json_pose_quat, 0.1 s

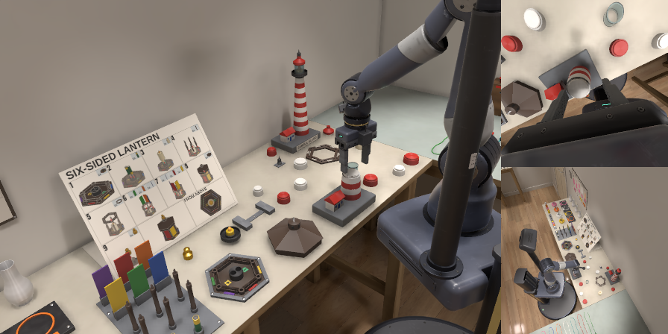R 301 154 129, -1 0 -100, 20 -98 0, 68. Base. Camera -595 733 772, 82 -25 -52, -34 -94 -8
{"arm": {"position": [0.301, 0.154, 0.129], "rotation": [0.002, -0.995, -0.103, 0.004], "gripper": 0.068}, "base": [0.000, 0.000, 0.000]}

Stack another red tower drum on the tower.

{"arm": {"position": [0.315, 0.114, 0.140], "rotation": [0.001, -0.995, -0.103, 0.004]}}
